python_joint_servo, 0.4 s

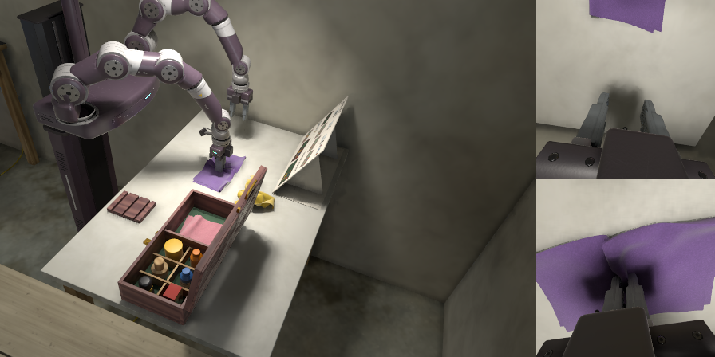R joints -34 61 24 63 0 32 36, 458 75 14, 1 0 -100, -3 -100 0, 9. L joints 15 24 39 88 0 29 -105, 436 291 133, 1 0 -100, -100 0 -1, 44. Torso joints 766. Base. Camera 972 -1059 1060, -20 73 -66, 93 35 11
right.servo_j([-0.587, 1.056, 0.421, 1.097, -0.007, 0.557, 0.627])
right.gripper.move(0.009)
left.servo_j([0.263, 0.420, 0.678, 1.528, 0.001, 0.506, -1.835])
left.gripper.move(0.044)
torso.move(0.766)
base.move(0.000, 0.000, 0.000)

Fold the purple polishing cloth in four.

right.servo_j([-0.588, 1.044, 0.425, 1.108, -0.007, 0.556, 0.628])
right.gripper.move(0.006)
left.servo_j([0.263, 0.418, 0.678, 1.529, 0.001, 0.506, -1.835])
